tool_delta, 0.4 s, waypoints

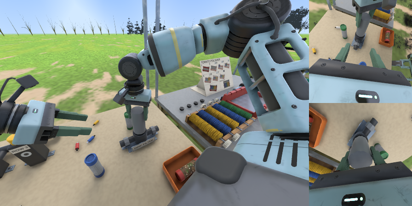R -70 294 333, 0 100 0, -98 0 18, 57. L -215 231 226, 63 61 47, 60 0 -80, 60. Base. Camera 454, 0 56 83, 100 0 0

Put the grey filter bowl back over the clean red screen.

R503500502499500606490 L500501500500500500500 B500499500
